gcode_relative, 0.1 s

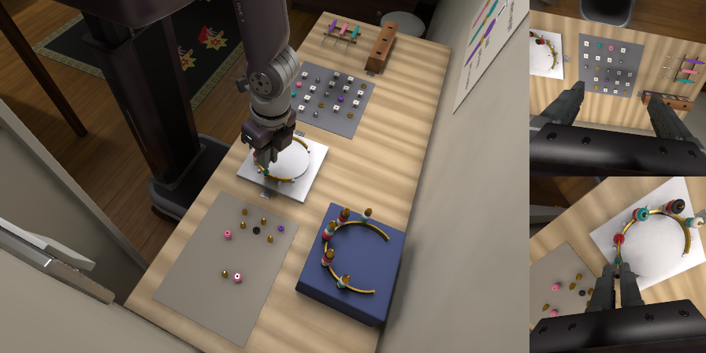R 362 -211 864, -1 0 -100, 34 94 0, 14. L 345 137 1062, 0 0 -100, 0 100 0, 94. Base. Camera 518 -566 1398, -22 49 -84, 90 44 3

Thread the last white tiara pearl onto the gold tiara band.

T1 G91 G1 X0.0 Y0.1 Z-2.6 A0.0 B0.0 C0.0 S7.7
